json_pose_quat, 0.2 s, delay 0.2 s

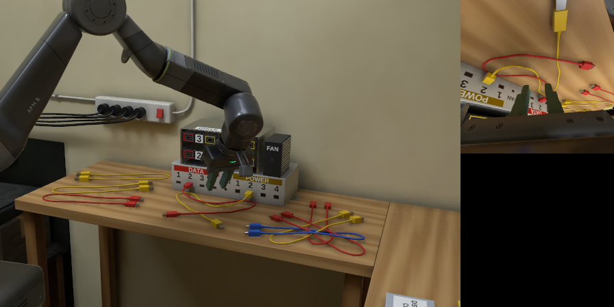R 481 -412 74, 41 35 -84, -65 76 0, 26. Camera -706 -683 494, 94 19 -27, 20 -98 2
{"arm": {"position": [0.481, -0.412, 0.074], "rotation": [0.262, -0.334, 0.900, 0.095], "gripper": 0.026}}

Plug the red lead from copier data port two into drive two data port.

{"arm": {"position": [0.458, -0.372, 0.073], "rotation": [0.204, -0.565, 0.786, 0.145]}}
